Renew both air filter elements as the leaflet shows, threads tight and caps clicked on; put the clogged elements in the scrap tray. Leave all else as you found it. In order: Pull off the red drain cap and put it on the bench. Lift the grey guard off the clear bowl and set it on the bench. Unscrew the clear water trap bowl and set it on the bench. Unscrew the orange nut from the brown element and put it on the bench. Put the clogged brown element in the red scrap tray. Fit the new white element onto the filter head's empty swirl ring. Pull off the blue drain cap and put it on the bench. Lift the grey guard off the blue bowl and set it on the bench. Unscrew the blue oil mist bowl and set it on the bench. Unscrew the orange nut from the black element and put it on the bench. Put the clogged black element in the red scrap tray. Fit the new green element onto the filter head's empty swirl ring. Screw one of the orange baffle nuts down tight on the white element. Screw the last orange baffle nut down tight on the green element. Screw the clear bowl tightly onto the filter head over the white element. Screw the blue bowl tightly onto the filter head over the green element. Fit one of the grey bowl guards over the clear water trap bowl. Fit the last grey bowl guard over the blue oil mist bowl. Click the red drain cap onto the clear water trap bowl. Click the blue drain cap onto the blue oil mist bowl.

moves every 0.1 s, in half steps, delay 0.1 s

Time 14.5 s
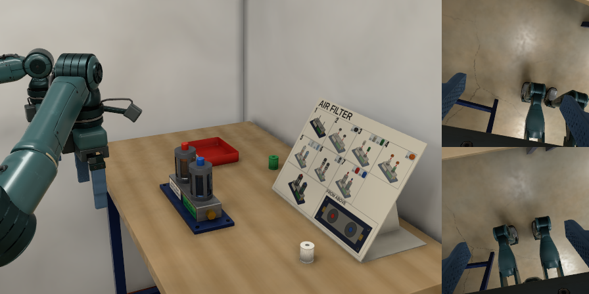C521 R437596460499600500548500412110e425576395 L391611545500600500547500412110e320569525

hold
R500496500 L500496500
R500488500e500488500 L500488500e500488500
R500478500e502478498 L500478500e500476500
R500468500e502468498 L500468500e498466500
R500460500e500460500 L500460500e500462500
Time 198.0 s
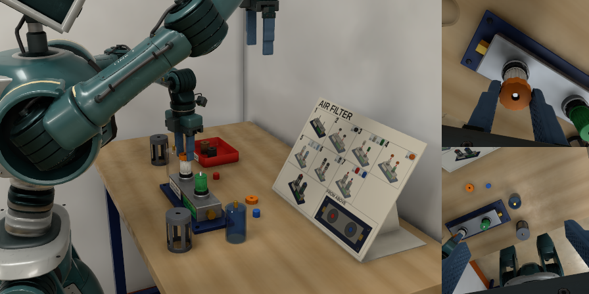C521 R514546531500600500525500403110e486525470 L468632588500600500540500408034e415576642

L502500500500614502500
L502500500500612500500
L502500500500594500500
L502500500500570500500
L502500500500538500500
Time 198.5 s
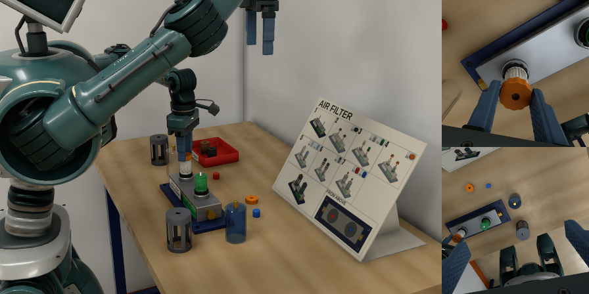C521 R514546531500600500525500403110e486525470 L468632588500600500451500413034e415575642

L502500500500512500500
hold
hold
L502500500500474500514
L502500500500446500510
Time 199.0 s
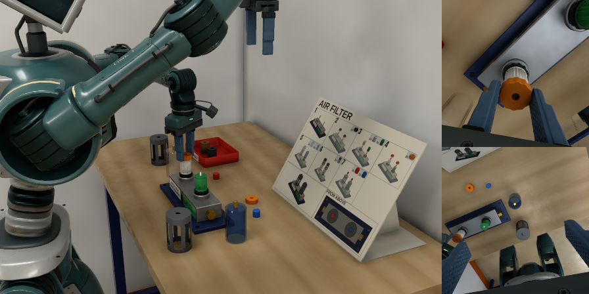C521 R514546531500600500525500403110e486525470 L468632588500600500448500415034e415575642

L502500500500418500500e502496500
L500500500500398500500
L498500500500392500500
L498500500500392500500
L500500500500392500500
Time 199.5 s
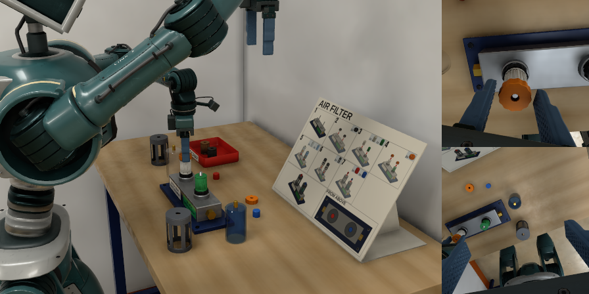C521 R514546531499600500525500403110e486525470 L468632588500600500541500409044e415575642

L500500500500390500500
L500500500500390500500e500498500
L500500500500390500500
L500500500500390500500
L500500500500392500500
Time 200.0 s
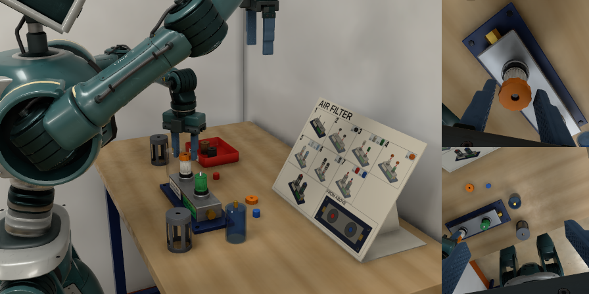C521 R514546531499600500525500403110e486525470 L468632588500600500598500479044e415576642

L500500500500392500500
L500500500502390500500e502498500
L500500500502390500500
L500500500500392500500
L500502500500392500500
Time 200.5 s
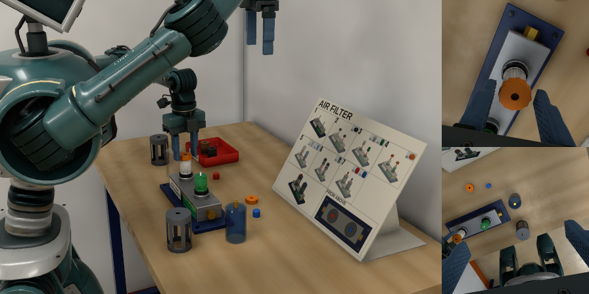C521 R514546530499600500525500403110e486524469 L468632588499600500560500580044e415577641

L500500500500392500500
L500500500500390500500
L500500500500390500500e500498500
L500500500502392500500
L500500500502390500500
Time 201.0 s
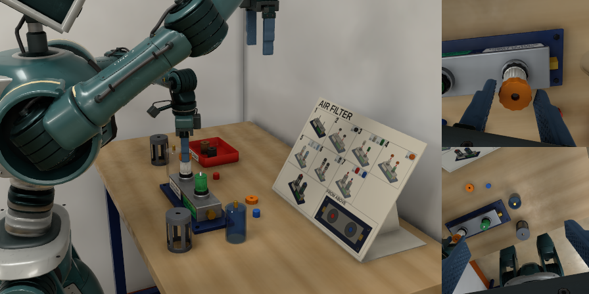C521 R514546531499600500525500403110e486525470 L468632588499600500461500592044e415577641

L500500500500390500500
L500500500500394500500
L500500500500412500500
L500500500500440500460
L500500500500490500460e498494502
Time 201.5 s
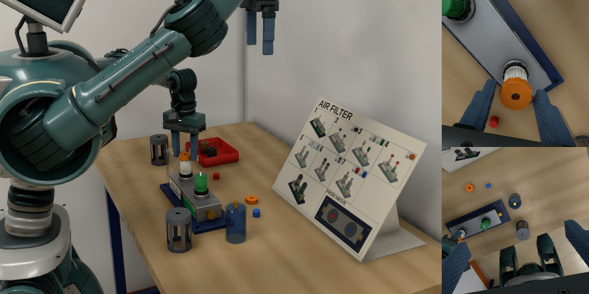C521 R514546531499600500525500403110e486525470 L468632588500600500406500535044e415579641

L500500500500538500460e500490502
L500500500500578500464
L500500500500600500500
L500500500500608500500
L500500500500610500500
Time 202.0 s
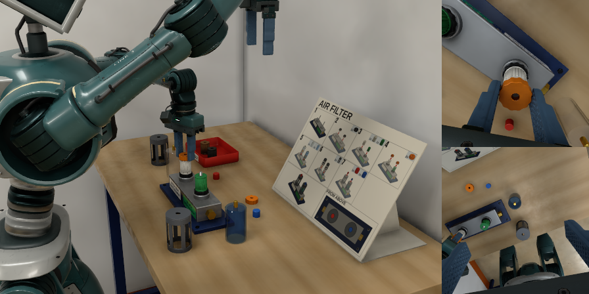C521 R514546531499600500525500403110e486525470 L468633588500600500439500579034e415578641

L500500500500610500500
L500500500500608500500
L500500500500608500500e502492500
L500500500500610500500
L500500500500610500500
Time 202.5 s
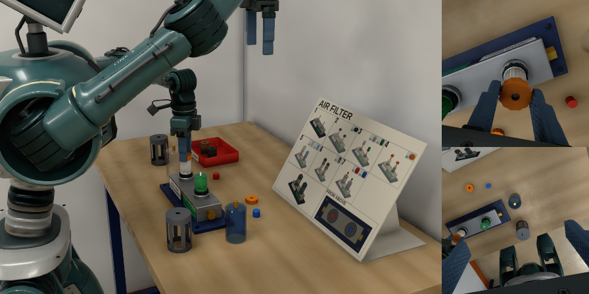C521 R514546531500600500525500403110e486525470 L468633588500600500547500588034e415577641

L500500500500610500500
L500500500500608500500
L500500500500610500500
L500500500500610500500e502490500
L500500500500608500500
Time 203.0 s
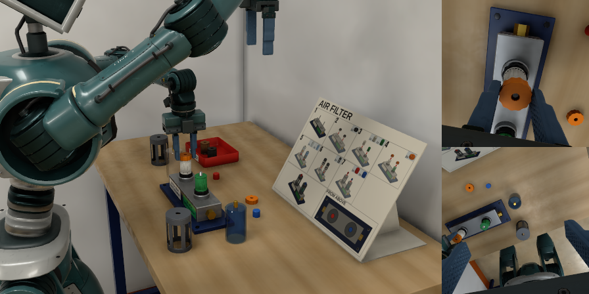C521 R514546531499600500525500403110e486525470 L468633588500600500599500514034e415576642

L500500500500610502500
L500500500500610502500
L500500500500610500500
L500500500500610500500
L500500500500608502500
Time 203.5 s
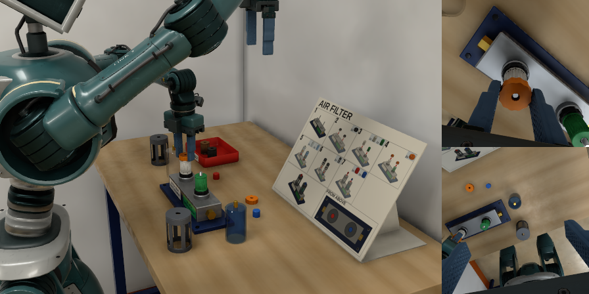C521 R514546531499600500525500403110e486525470 L468633588500600500553500415034e415576642

L502500500500608500500
L502500500500610500500e504490499
L502500500500606500500
L502500500500588500500
L502500500500566500500
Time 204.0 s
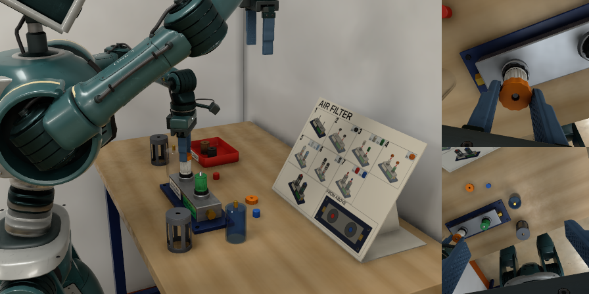C521 R514546531500600500525500403110e486525470 L468633588500600500460500408034e415574642

L502500500500536500500
L502500500500512500500
hold
hold
L502500500500472500514
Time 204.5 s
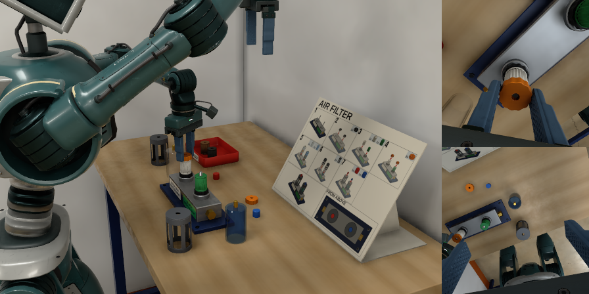C521 R514546531500600500525500403110e486525470 L468633588500600500445500416034e415574642

L502500500500442500510
L500500500500416500500
L498500500500398500500
L498500500500388500500
L500500500500388500500e504498497
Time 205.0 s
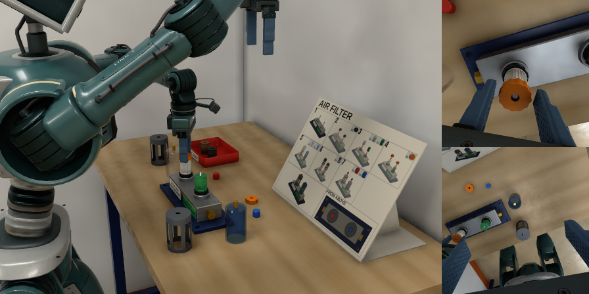C521 R514546531499600500525500403110e486525470 L468633588500600500523500403044e415576642

L502500500500388500500
L500500500500388500500
L498502500500386500500
L500500500500386500500
L500500500500388500500e500500500
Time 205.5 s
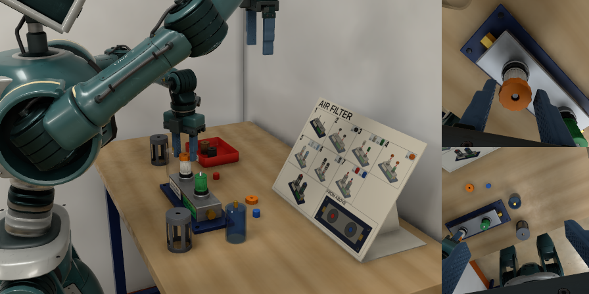C521 R514546531499600500525500403110e486525470 L468633588500600500597500474044e415576642

L500500500500388500500
L500500500500388500500
L500500500500386500500
L500500500500386500500
L500500500500388500500e500498500
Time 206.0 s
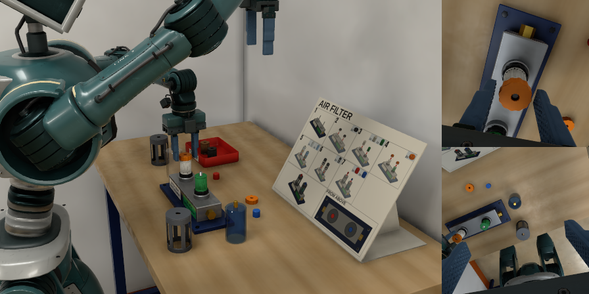C521 R514546531499600500525500403110e486525470 L468633588500600500569501573044e415577641

L500500500502388500500
L500500500502388500500
L500500500500388500500
L500500500500388500500
L500500500500386500500e500500500
